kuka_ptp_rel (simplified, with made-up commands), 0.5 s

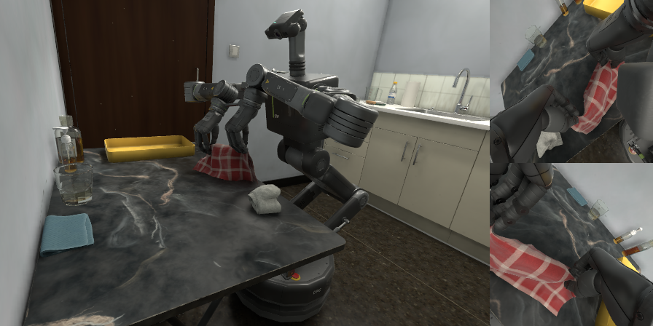R joints 97 23 -84 119 57 -88 77, 443 13 821, -10 -2 -99, 95 31 -10, 0, tips 15 39 125, 21 52 126, 4 51 125, -13 47 121, -28 49 109. L joints 98 51 -71 132 81 -98 71, 392 162 870, -31 3 -95, -94 11 32, 0, tips 15 -41 125, 22 -52 126, 3 -51 126, -13 -47 121, -28 -49 109. Torso joints 156. Base. Camera 805 872 1103, -49 -81 -33, -87 49 8

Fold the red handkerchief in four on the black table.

R: PTP_REL {A1 4.29, A2 4.95, A3 6.14, A4 1.52, A5 18.19, A6 -8.39, A7 2.85}
L: PTP_REL {A1 2.42, A2 -5.35, A3 0.82, A4 -4.85, A5 4.21, A6 -2.75, A7 1.12}
